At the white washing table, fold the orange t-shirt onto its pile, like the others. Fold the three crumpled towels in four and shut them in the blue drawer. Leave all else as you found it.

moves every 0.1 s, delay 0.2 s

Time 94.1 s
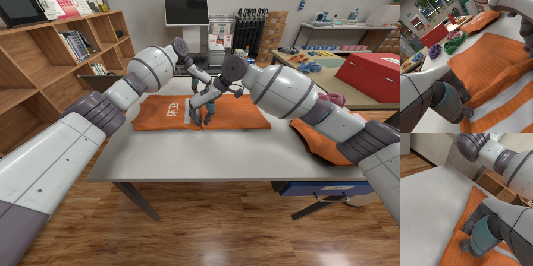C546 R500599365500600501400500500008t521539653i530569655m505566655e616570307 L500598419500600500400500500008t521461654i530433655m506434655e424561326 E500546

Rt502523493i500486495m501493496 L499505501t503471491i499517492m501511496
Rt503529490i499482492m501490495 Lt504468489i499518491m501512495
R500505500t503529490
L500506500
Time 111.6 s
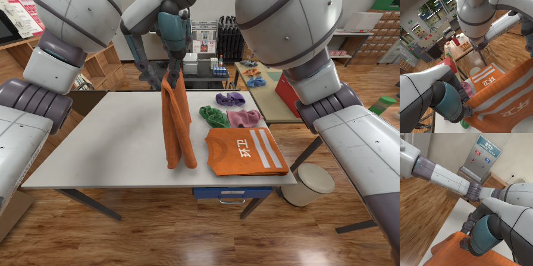C546 R478532323500600500400500500004t521542653i532567655m506566655e585554328 L478532378500600500400500500003t519459654i525434655m504437655e394550321 E500546

B500481500
B500484500
B500488500
B500491500
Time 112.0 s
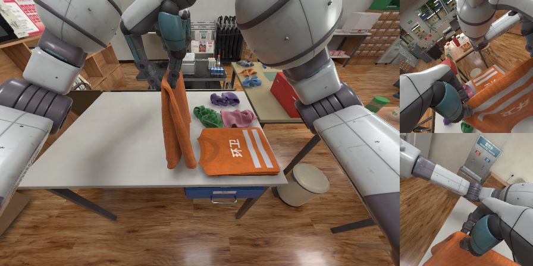C546 R478532323500600500400500500004t521542653i532567655m506566655e585554328 L478532378500600500400500500003t519459654i525434655m504437655e394550321 E500546

B500494500
hold
hold
hold
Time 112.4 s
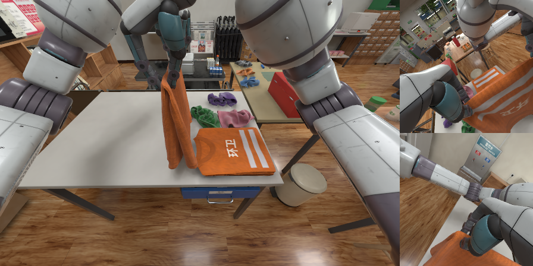C546 R478532323500600500400500500004t521542653i532567655m506566655e585554328 L478532378500600500400500500003t519459654i525434655m504437655e394550321 E500546

hold
hold
hold
hold
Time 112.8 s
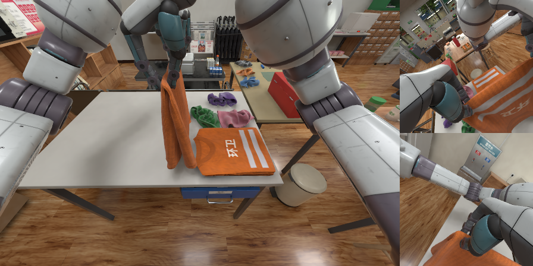C546 R478532323500600500400500500004t521542653i532567655m506566655e586554328 L478532378500600500400500500003t519459654i525434655m504437655e394550321 E500546

hold
hold
hold
hold
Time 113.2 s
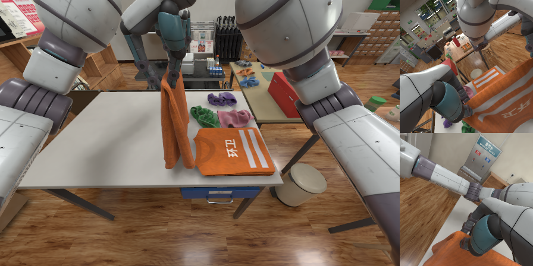C546 R478532323500600500400500500004t521542653i532567655m506566655e586554328 L478532378500600500400500500003t519459654i525434655m504437655e394550321 E500546

hold
R502503500 L502503500
R503506500500500501500 L503506500500500501500
R506511500500500502500 L506511500500500502500
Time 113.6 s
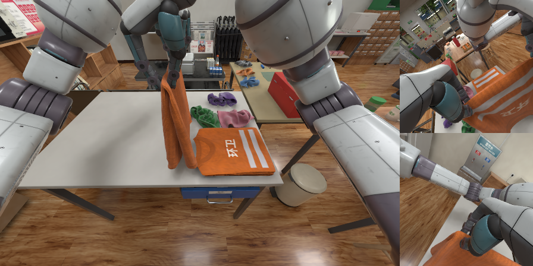C546 R478532323500600500400500500004t521542653i532567655m506566655e586554328 L478532378500600500400500500003t519459654i525434655m504437655e394550321 E500546

R508514501500500502500 L508514500500500502500
R510518501500500503500 L510518500500500503500
R511519500500500503500 L511519500500500503500
R512520500500500503500 L512520500500500503500
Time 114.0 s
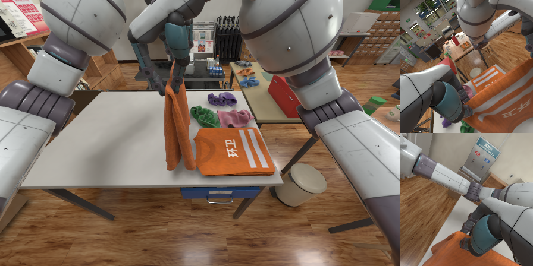C546 R480536323498600500400498500004t521542653i532567655m506566655e589559326 L480536378498600500400498500003t519459654i525434655m504437655e395551321 E500546

R513520500500500503500 L513520500500500503500
R513520501500499503500 L513520499500500503500
R514519500500499503500 L514519499500499503500
R514518500500500503500 L514518500500499503500
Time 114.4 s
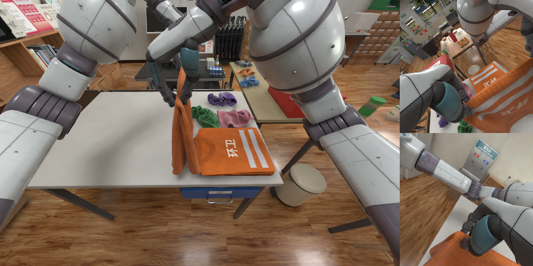C546 R485544323494600500400494500004t521542653i532567655m506566655e596568321 L484544378494600500400494500003t519459654i525434655m504437655e397555322 E500546

R514518500500500503500 L514518500500500503500
R515518500500500503500 L515517500t505467488
R516518500500500502500 L516517500500500502500
R516517500500500502500 L516517500500500503500
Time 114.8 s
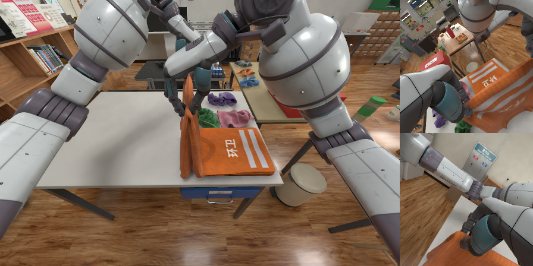C546 R490552324489599500401489499004t521542653i532567655m506566656e603576315 L490552378489599500401489499003t519459654i525435655m504437655e400557323 E500546

R517516500500500503500 L516516500501500503500
R518516500499500503500 L517516500501500502500
R518516500499500503500 L518516499500500502500
R518516500500500502500 L518516500500500503500e511501504
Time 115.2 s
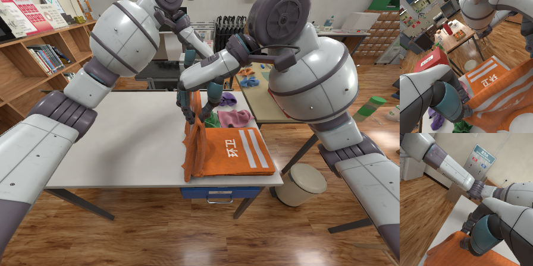C546 R496559324486599500401486499004t521542653i532567655m506566656e611583308 L496559378486599500401486499003t519459654i525435655m504437655e404560324 E500546

R517516500500500502500 L518515500500500503500e511500504
R517515500500500502500 L518515500
R517515500500500502500 L518516499500500502500
R518516500500500502500 L517516500500500502500
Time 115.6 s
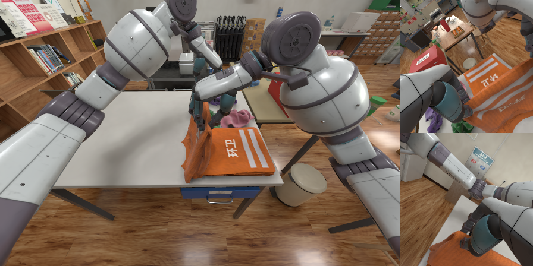C546 R504565324482598500402482500004t521542653i532567655m506566656e619589299 L503565378482598500402482500003t519460654i525435655m504437655e409561325 E500546

R518516500500500502500 L518516500500500502500
R518516500500500502500 L517515500
R518516500 L517516500500500502500
R517516500500500502500 L517515500501500502500
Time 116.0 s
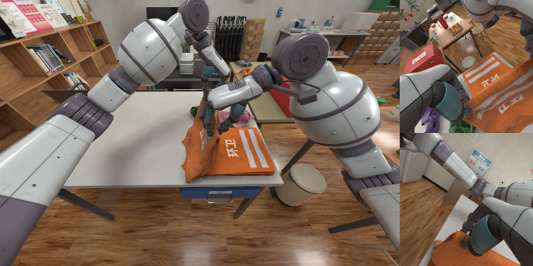C546 R511572324479598500402479500004t521542653i532567655m506566656e626594290 L510571378479598500402479500003t519460654i525435655m504437655e414563326 E500546

R517515501 L518515500501500502500
R518515501500500502500 L518515500500500502500
R518515500 L518515500500500502500
R518515500500500502500 L518515500
